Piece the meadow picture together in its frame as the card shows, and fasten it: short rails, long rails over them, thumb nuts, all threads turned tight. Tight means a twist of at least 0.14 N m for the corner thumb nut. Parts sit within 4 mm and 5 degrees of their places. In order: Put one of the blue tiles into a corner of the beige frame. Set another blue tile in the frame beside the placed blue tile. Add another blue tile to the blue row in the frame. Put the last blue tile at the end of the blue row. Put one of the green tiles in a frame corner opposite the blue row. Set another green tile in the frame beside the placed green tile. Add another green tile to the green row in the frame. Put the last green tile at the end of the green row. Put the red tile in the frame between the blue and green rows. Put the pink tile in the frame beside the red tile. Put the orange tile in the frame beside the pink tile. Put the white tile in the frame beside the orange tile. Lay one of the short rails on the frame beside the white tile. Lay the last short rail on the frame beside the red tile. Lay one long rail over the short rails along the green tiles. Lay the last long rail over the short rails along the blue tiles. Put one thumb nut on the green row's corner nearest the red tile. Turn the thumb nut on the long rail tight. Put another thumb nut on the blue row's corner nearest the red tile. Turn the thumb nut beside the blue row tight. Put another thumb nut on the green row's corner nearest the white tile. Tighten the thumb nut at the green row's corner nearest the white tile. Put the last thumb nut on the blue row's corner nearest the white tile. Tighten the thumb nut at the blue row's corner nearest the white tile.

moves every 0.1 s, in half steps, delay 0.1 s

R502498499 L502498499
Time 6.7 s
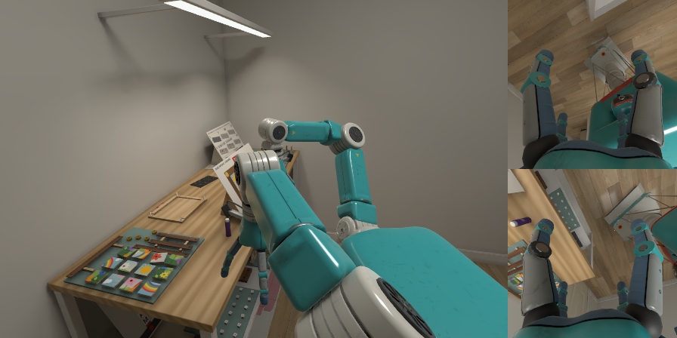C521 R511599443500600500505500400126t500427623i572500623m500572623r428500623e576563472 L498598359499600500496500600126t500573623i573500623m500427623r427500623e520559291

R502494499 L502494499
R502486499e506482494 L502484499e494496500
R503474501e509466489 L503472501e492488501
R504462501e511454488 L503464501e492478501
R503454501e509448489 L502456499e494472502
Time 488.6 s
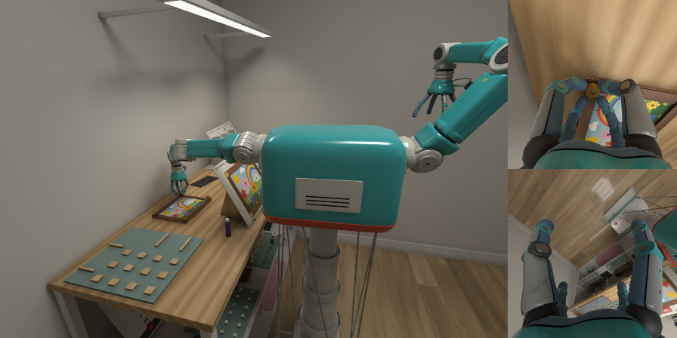C521 R670550504500600500403500524126t500427623i572500623m500572623r428500623e669506431 L394657585500600500575500567026t500520623i520500623m500480623r480500623e424581524

L500496497500382503500
L500498497499384501500
L500498500500384500500
L500498500501384501500
L500496500500382503500
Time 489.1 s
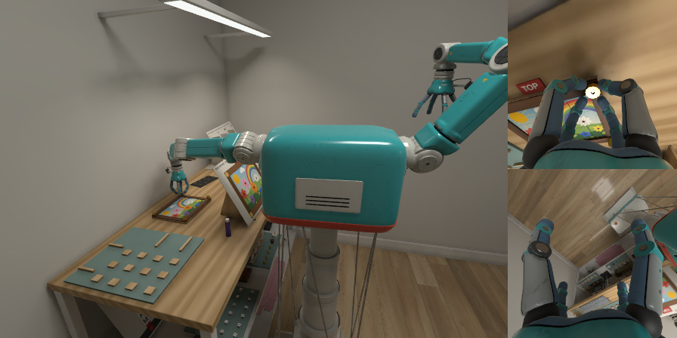C521 R670550504500600500403500524126t500427623i572500623m500572623r428500623e669506431 L394657585500600500476500597027t500520623i520500623m500480623r480500623e424580524

L501496499500384500500
L501498499500384500500
L499498499500382500500
L500498500501382501500
L500496500500384503500
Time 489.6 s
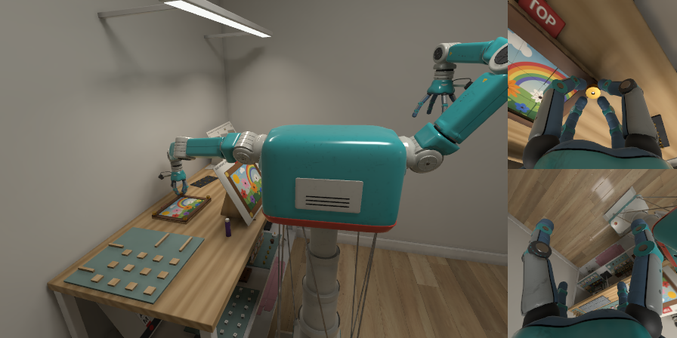C521 R670550504500600500403500524126t500427623i572500623m500572623r428500623e669506431 L394657585500600500403500524027t500520623i520500623m500480623r480500623e424579524

L500496500499384501500
L500498500500384500500
L501500499500384500500
L500498497500384500500
L499496499501382501500
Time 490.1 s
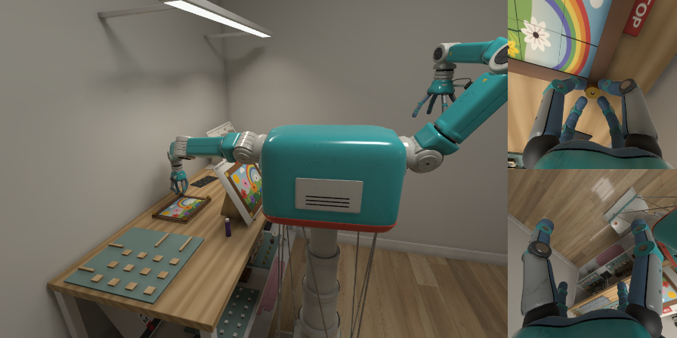C521 R670550504500600500403500524126t500427623i572500623m500572623r428500623e669506431 L394657585500600500433500426027t500520623i520500623m500480623r480500623e425579524

L500496500500384503500
L500498500499402501500
L500498500500428500500
L500498497500458500500
L500496497500484500500
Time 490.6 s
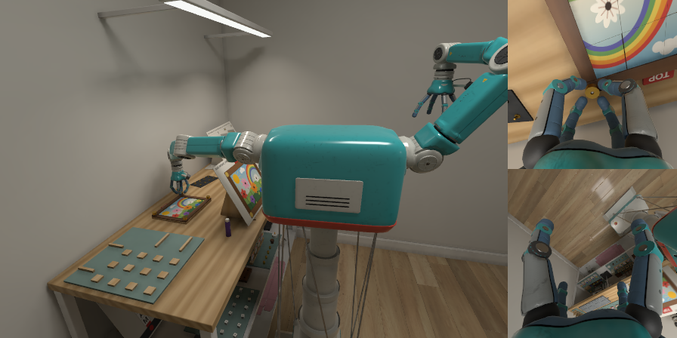C521 R670550504500600500403500524126t500427623i572500623m500572623r428500623e669506431 L394657585500600500513500401027t500520623i520500623m500480623r480500623e425578525

hold
L500498500
Lt500498500i498500500m500502500r502500500
Lt500495500i490500500m500505500r504500500
L500498500500502500500
L500498500500504500500t500495500i495500500m500505500r505500500
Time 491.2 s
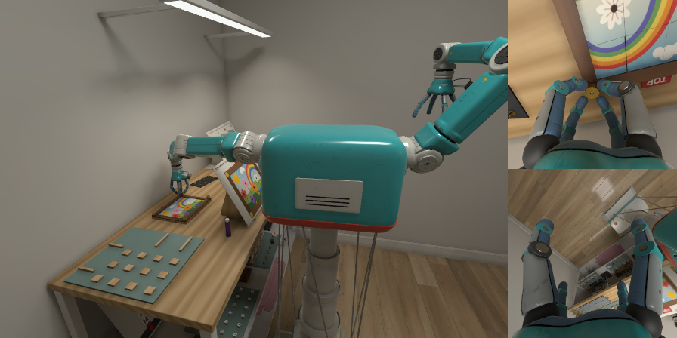C521 R670550504500600500403500524126t500427623i572500623m500572623r428500623e669506431 L394657585500600500516500401022t500517623i517500623m500482623r482500623e425578525

L499498499500508500500t500495500i500500499m500501500r505500500
L499498499500514500500t500498499i494500497m500504498r504500498
L499498499500524500500t500490494i481500490m500517491r515500491
L500500500500554500500t500485490i473500484m500525485r522500486
L499500499501588499500t500487492i477500486m500522487r520500488
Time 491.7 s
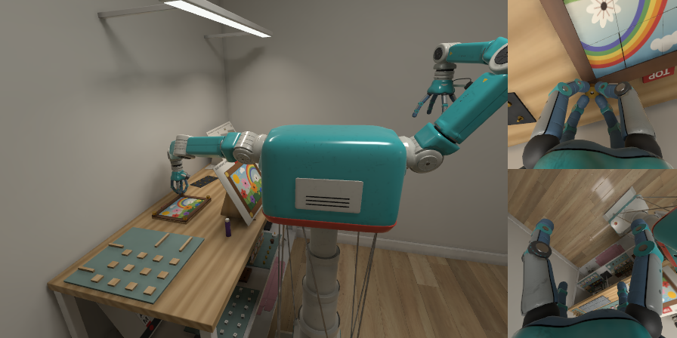C521 R670550504500600500403500524126t500427623i572500623m500572623r428500623e669506431 L394656586500600500500500400012t500512621i512500622m500487622r487500621e425578525

L500504497499606499500t500492495i481500489m500516491r516500491
L500504497499610499500t500491495i480500488m500517490r517500490
L499504499499612499500i479500487m500518489r518500489
L500504497500612500500t500490494i478500486m500519488r519500488
L500506497500612500500t500489493i477500485m500520487r520500487
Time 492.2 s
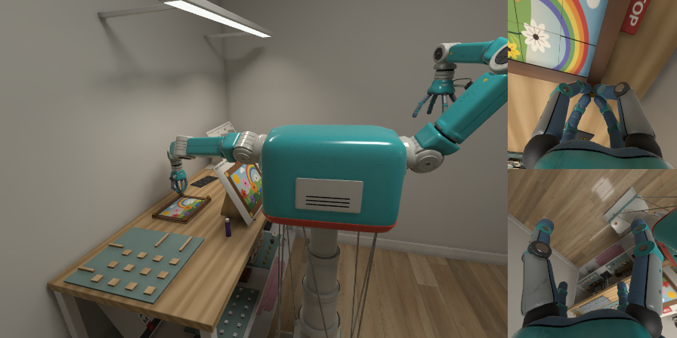C521 R670550504500600500403500524126t500427623i572500623m500572623r428500623e669506431 L394656585500600500417500444009t500510621i512500622m500487622r487500621e425578525

L499506499499612499500t500488493i476500484m500521486r521500487
L499506499499610499500t500487492i475500483m500523485r522500486
L500506497500612500500i474500482m500524484r523500485
L500506497500612500500t500486491i473500481m500525483r524500484
L501508499499614499500t500485490i472500480m500526482r525500483
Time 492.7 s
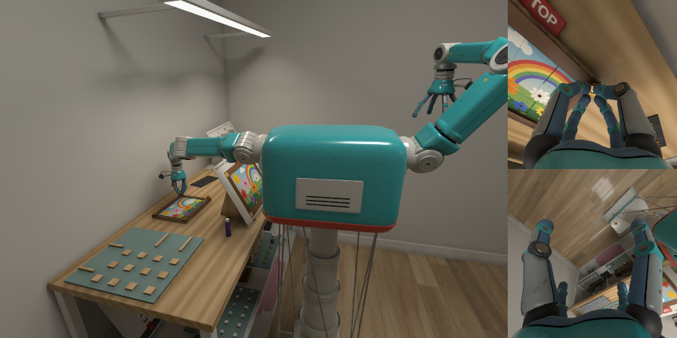C521 R670550504500600500403500524126t500427623i572500623m500572623r428500623e669506431 L394656585499600500409499542009t500510621i512500622m500488622r487500621e424579524

L501508499499612499500i471500479m500526481r526500482
L501508499499612499500
L500508497499612499500
L500510497499612499500
L500510497499612499500
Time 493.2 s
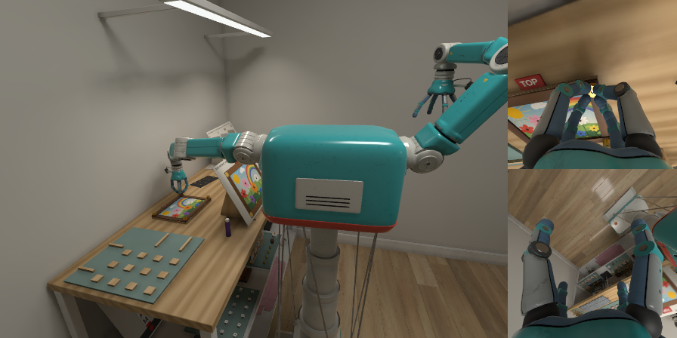C521 R670550503500600500403500524126t500427623i572500623m500572623r428500623e669506431 L394656586499600500489500599009t500510621i512500622m500488622r487500621e424580524

L500510497499614499500
L500510497499614499500
L500510497499612499500
L500510497497612497500
L500510497497612497500
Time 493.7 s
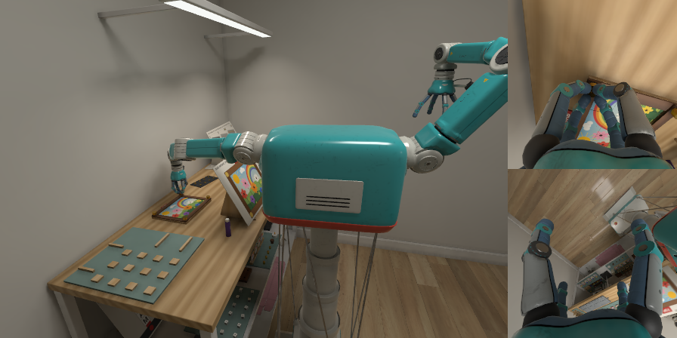C521 R670550503500600501403500524126t500427623i572500623m500572623r428500623e669506431 L394656586500600501580500560009t500510621i512500622m500488622r487500621e424580523

L500510497499612499500
L500510497499610499500
L500510497497602500500
L500510497497590500500
L500508497499576499500
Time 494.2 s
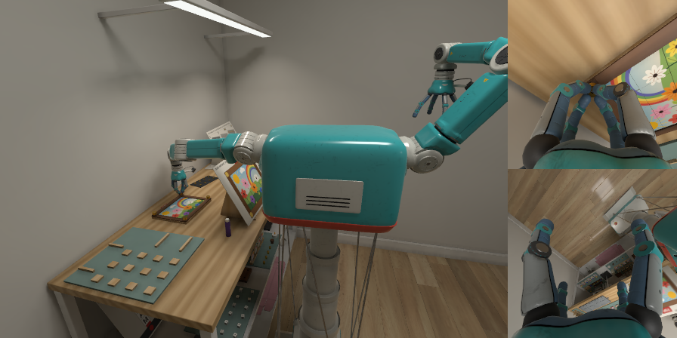C521 R670550503500600501403500524126t500427623i572500623m500572623r428500623e669506431 L394657586500600500595501468009t500510621i512500622m500488622r487500621e424581523

L500508497499562499500
L500508497499548499500
L500508497497536500500
L500508497499520501500
L500508497500508500500
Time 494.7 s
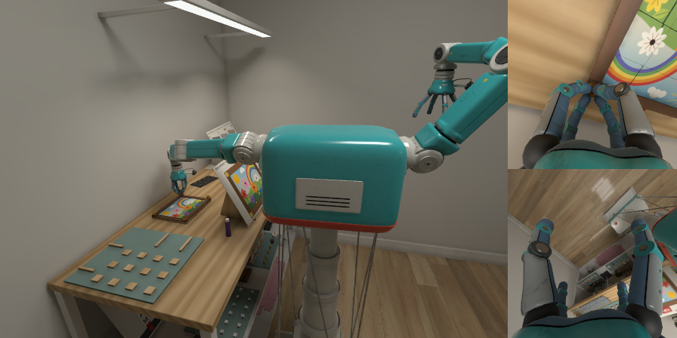C521 R670550503500600500403500524126t500427623i572500623m500572623r428500623e669506431 L394657586500600500571500429009t500510621i512500622m500488622r487500622e424581523

hold
hold
L500504497497502500500t500486490i473500480m500525482r525500483
L500500497t500494495i484500489m500515490r515500490
L500498497t500505501i501500498m500499499r500500499
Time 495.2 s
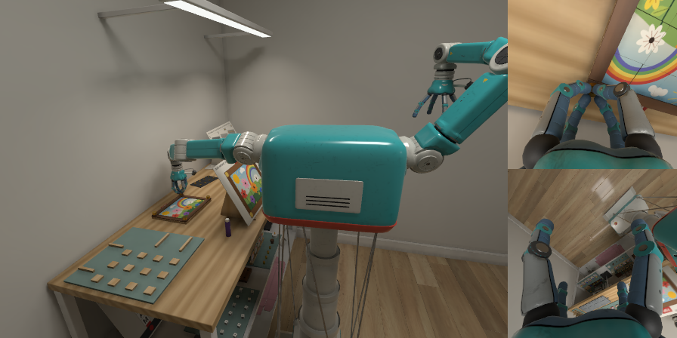C521 R670550504500600500403500524126t500427623i572500623m500572623r428500623e669506431 L394657586500600500570500428009t500510621i512500622m500488622r487500622e424581523

Lt500511503i510500501m500491502r492500502
Lt500512503i511500501m500489502r490500502
Li511500502
Lt500503501i505500501m500495501r495500501
Li501500500m500499500r499500500
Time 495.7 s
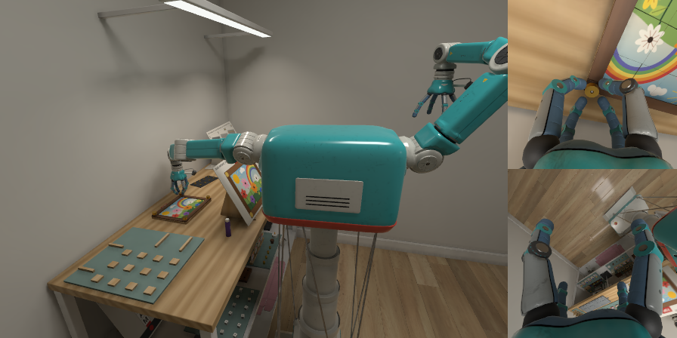C521 R670550504500600500403500524126t500427623i572500623m500572623r428500623e668506431 L394657585500600500569500428030t500522623i522500623m500478623r479500623e424581523

L499498499
hold
L500500500
hold
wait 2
L500472500t500507499i507500500m500493500r493500500
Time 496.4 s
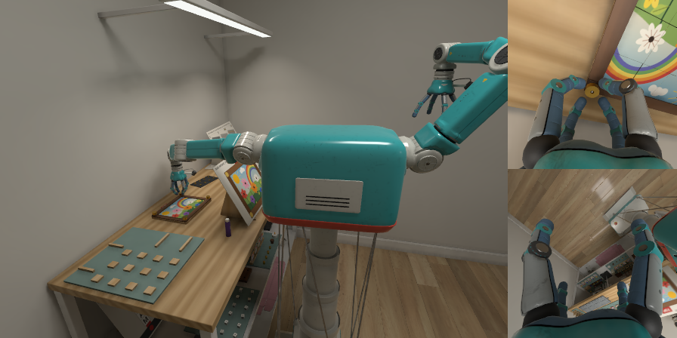C521 R670550504500600500403500524126t500427623i572500623m500572623r428500623e668506431 L394657585500600500569500428030t500522624i522500623m500478623r478500623e424581523

L501444499
L508412500r493500500
L523398503t500503500
L551400509
R500498500 L583420514
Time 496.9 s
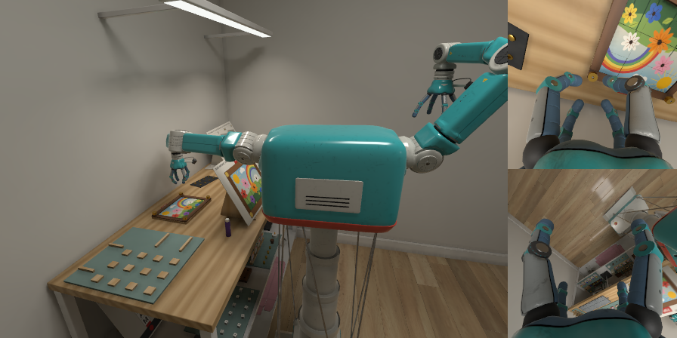C521 R670550504500600500403500524126t500427623i572500623m500572623r428500623e668506431 L397638586500600500569500428044t500529623i529500623m500471623r471500623e421571520

L607450518
L617478520500500500500
L620492520
L611498520
L587498515
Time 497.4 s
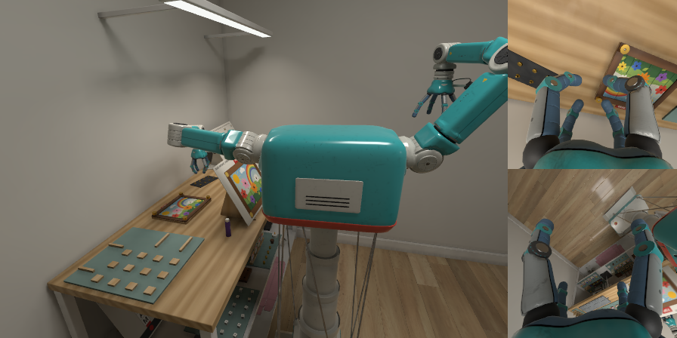C521 R670550504500600500403500524126t500427623i572500623m500572623r428500623e668506431 L427629591500600500569500428045t500529623i529500623m500471623r471500623e421563519

L559498509
L531498503
hold
hold
hold
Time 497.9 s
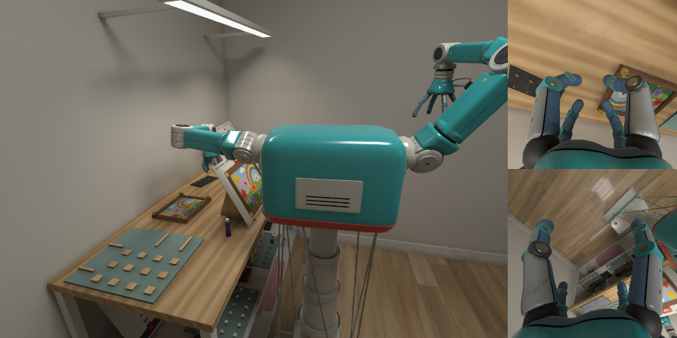C521 R670550504500600500403500524126t500427623i572500623m500572623r428500623e668506431 L438629593500600500569500428045t500529623i529500623m500471623r471500623e423566522

hold
hold
hold
hold
L500498500
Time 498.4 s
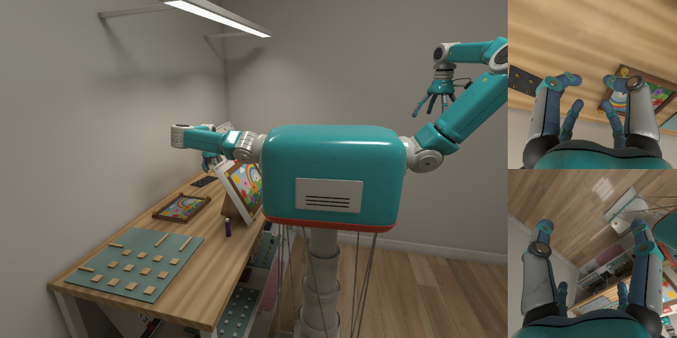C521 R670550504500600500403500524126t500427623i572500623m500572623r428500623e668506431 L438629593500600500569500428045t500529623i529500623m500471623r471500623e423566522

hold
hold
hold
hold
hold
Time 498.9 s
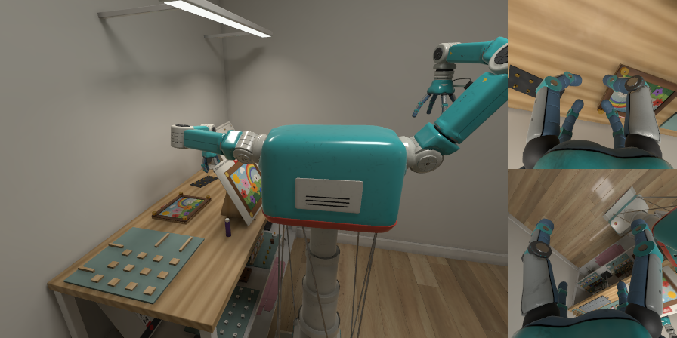C521 R670550504500600500403500524126t500427623i572500623m500572623r428500623e668506431 L438629593500600500569500428045t500529623i529500623m500471623r471500623e423566522

done
